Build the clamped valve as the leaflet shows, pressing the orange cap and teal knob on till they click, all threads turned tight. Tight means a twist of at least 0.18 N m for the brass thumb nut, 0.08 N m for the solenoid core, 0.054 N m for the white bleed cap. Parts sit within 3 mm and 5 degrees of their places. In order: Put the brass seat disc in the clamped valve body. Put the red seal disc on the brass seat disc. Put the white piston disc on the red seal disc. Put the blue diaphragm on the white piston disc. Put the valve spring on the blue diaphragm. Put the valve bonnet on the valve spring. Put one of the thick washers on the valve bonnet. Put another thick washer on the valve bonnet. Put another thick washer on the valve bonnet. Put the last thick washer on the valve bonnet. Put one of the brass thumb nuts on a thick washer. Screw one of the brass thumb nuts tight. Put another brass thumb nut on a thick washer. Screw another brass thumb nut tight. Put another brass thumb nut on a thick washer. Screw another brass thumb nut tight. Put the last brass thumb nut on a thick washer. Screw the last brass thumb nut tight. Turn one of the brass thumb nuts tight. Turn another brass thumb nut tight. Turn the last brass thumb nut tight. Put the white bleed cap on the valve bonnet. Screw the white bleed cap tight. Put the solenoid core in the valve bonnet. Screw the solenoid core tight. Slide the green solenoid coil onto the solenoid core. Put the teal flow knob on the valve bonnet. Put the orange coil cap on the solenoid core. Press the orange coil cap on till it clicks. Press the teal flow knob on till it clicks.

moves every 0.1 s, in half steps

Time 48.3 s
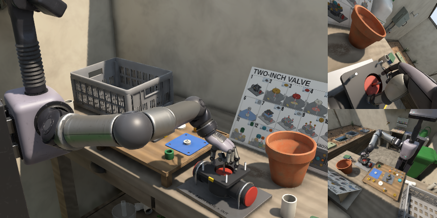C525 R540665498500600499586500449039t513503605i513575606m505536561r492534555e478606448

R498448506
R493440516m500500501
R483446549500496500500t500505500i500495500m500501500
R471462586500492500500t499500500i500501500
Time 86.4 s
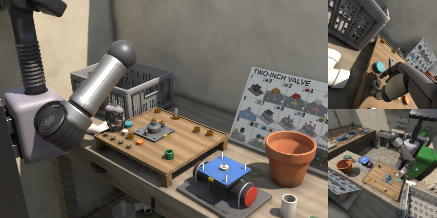C525 R448674585500600500593500537020t513517605i513562605m505536563r492534556e466586530

hold
hold
hold
R500500500t500506500i500495500
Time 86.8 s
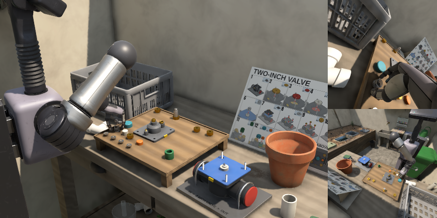C525 R448675585500600500593500537020t513517605i513562605m505536563r492534556e465586530

hold
Rt500506500i500494500
Rt500505500i500494500
Rt499505500i500494500
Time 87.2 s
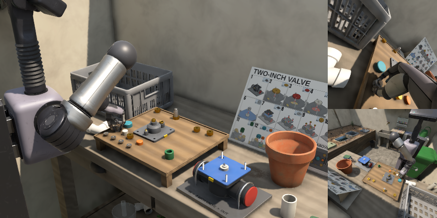C525 R448675585500600500593500537010t513523605i513555606m505536563r492534556e465586530

Ri501494500
Rt500504499i501495499m500500499r500500499
Rt501508497i501492497m500500497r500500497
Rt502509497i501491497
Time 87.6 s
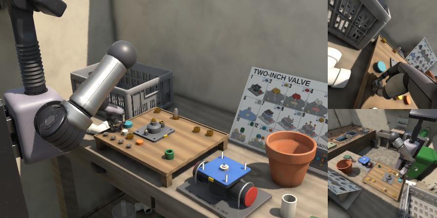C525 R448675585500600500593500537008t512524605i513553605m505537561r492534554e465586530

Rt501511497i501490497m500500497
Rm500500497r500500498
Rr500500498
Rm500500497r500500498
hold
Rm500500497r500500498
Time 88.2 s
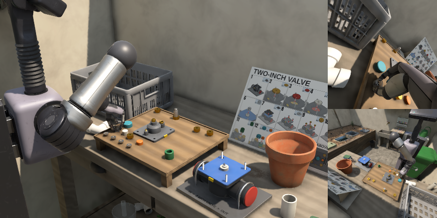C525 R448675585500600500593500537008t513524604i513554605m505537556r492534551e465586530

hold
hold
R498494500m500501498r500501498
R498488500
R500478500
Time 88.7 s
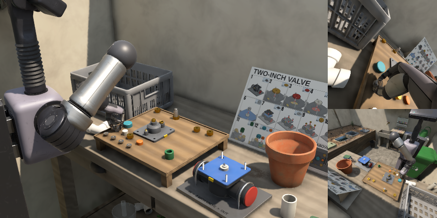C525 R448674585500600500593500537008t513524604i513554605m505538553r492535548e465586530

R500472498
R500460500t502510497r500501499
R498450500
R500432500
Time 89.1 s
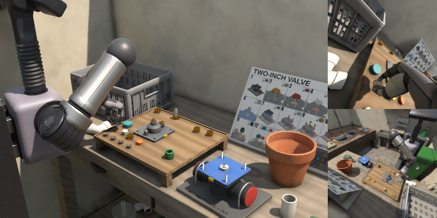C525 R448668585500600500593500537008t514525604i513554606m505538553r492536547e466583527

R504420494500502500500
R528416472500512500500
R553426447500524500500
R579448421500536500500
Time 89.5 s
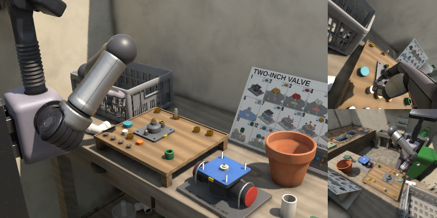C525 R451657582500600500595500532008t514525604i513554606m505538553r492536547e467578519

R596470406500544500500
R604488400500548500500
R606496396500550500500t500510498
R606500396500550500500
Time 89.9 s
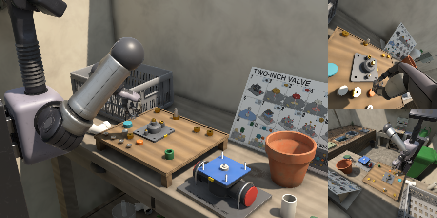C525 R469654565500600501600500506008t514525604i513554606m505538553r492536547e473577503

R606500396500550500500
R606500396498548500500
R606500396498548500500
R606500396498548500500
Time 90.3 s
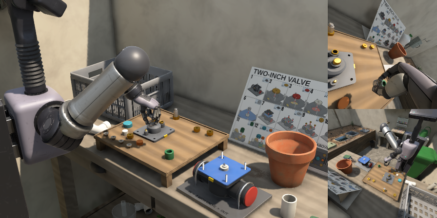C525 R486654549499600501598501480008t513525605i513554606m505538553r492536547e477579488

R606502396500550500500e516532409
R606500396500550500500e511536413
R606500396498550500500
R604500396498548498500
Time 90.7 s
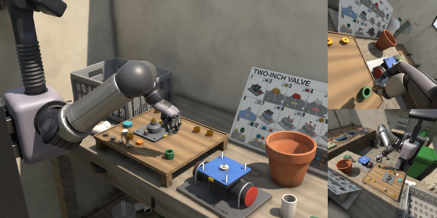C525 R503654533499600501589501454008t513525605i513554606m505538553r492536547e479584474

R604500398498548498500
R600500404498546498500
R596500408498544500500
R587500415498542500500
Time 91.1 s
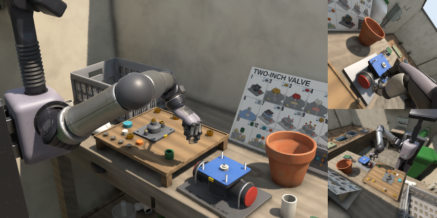C525 R519654518499600500575501434008t513525605i513554606m505538553r492536547e479589465

R583500419500538500500
R575500426500536498500
R568500432500532498500
R562500440498530498500
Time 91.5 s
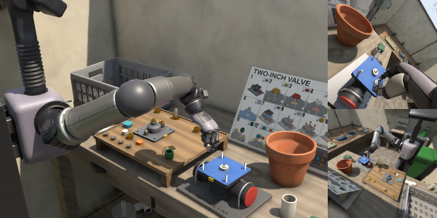C525 R531654507499600501561501421008t513525605i513554606m505538553r492536547e480592462

R555502445498526500500
R547506455498522500500
R540512462500518500500
R528518474500512498500
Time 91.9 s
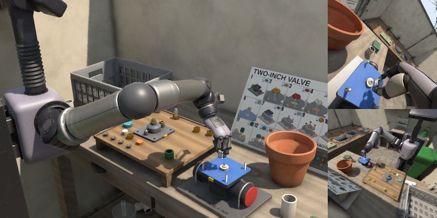C525 R539656500499600500551501414008t513525605i513554606m505538553r492536547e481593462

R517524485500508498500
R506522492
R500518498
R498512500
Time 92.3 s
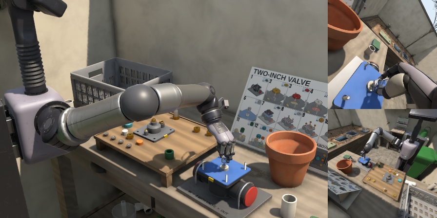C525 R540659498500600500549500413008t513525605i513554606m505538553r492536547e482595462

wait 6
R498496502
hold
hold
R498498504
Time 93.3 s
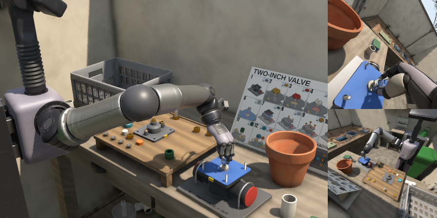C525 R540660498500600500549500413008t513525605i513554606m505538553r492536547e482595462

R498500504
R498504504
R498508502
R498510502
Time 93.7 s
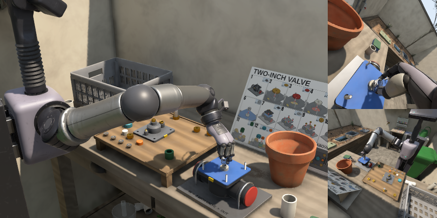C525 R540660499500600500549500413008t513525605i513554606m505538553r492536547e482595463

R498510500
R496510500
R496510500
R498512502
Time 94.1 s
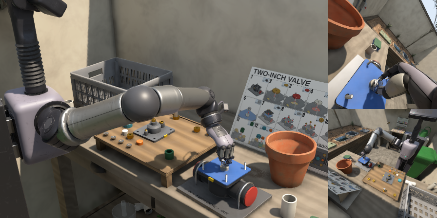C525 R540662498500600500549500413008t513525605i513554606m505538553r492536547e482596463

R498512502
R498510502
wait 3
Rt500505499i501495499
Rt500501500i500500501
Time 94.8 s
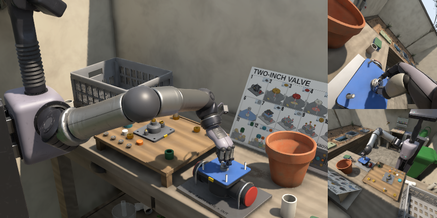C525 R540663498500600500549500413008t513525605i513554606m505538553r492536547e483596463

Rt500498500i500502500
Rt500497500i500502500
Rt500496500i500503499
Rt500493500i500506500m500500502r500499502
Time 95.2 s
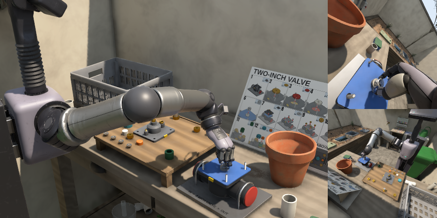C525 R540664498500600500549500413012t513522605i513557606m505538553r492536547e483596463

Rt500495500m500500505r500499504
Rr500498505
Rm500500505r500499505
Rm500499504r500499504
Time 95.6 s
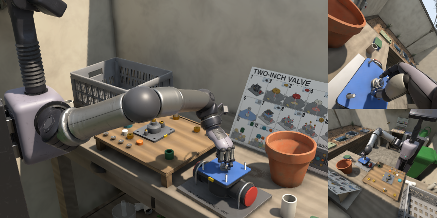C525 R540664498500600500549500413020t513517605i513562606m505538558r492534552e483596463

Rm500499504r500500503
Rm500500502
Rm500500501
Rm500500501
R498494502
R498490502
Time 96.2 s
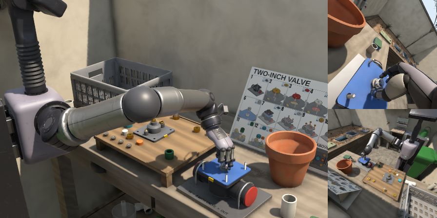C525 R540664498500600500549500413019t513517605i513562606m506537562r492534555e483596463

R498482502
R498476500
R498466500
R498456500
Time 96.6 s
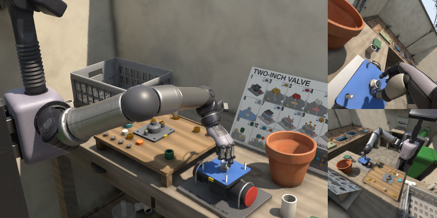C525 R540661498500600500549500413019t513517605i513562606m506536562r492534555e482595462

R498454502
R498456502
R498468502
hold
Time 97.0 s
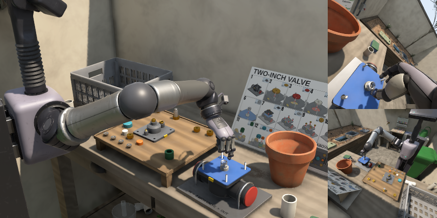C525 R540654498500600500549500413019t513517605i513562606m506536562r492534555e481593462

hold
hold
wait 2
Rt500497500i500504500m499500503
Rt499489501i502513501m499503517
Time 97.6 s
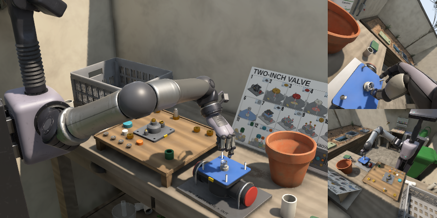C525 R540654498500600500549500413020t513516605i513563606m505536563r492534555e481593462

Rt500480500i505521500m498520535
Rt500477498i504522498m498547538
Rt500482497i506515497m501543525
Rt500490498m502534508
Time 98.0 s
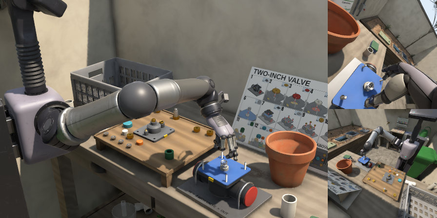C525 R540654498500600500549500413073t513494604i517587605m503573605r492534555e481593462

Rm502516500
hold
hold
hold
hold
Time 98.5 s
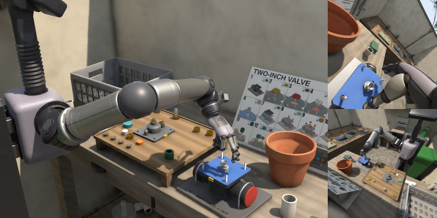C525 R540654498500600500549500413080t513490603i520589604m505589605r492534555e481593462

R487498517500494500500e502504498
R476496535500486500500t500501500i500499500m500499500
R458496560500476500500i500499501
R445496577500468500500t500502501i500498501m500498500
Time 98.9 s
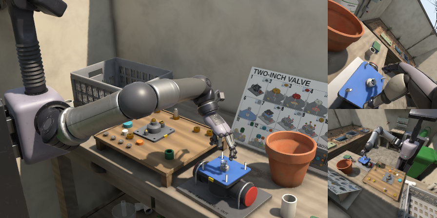C525 R538654502500600500554500416080t513490603i520589604m505589605r492534555e481593462

R434496596500460500500
R426498606500456500500t500502501i500497501m500498500
R421498613500454500500
R419498617500452500500t500502500
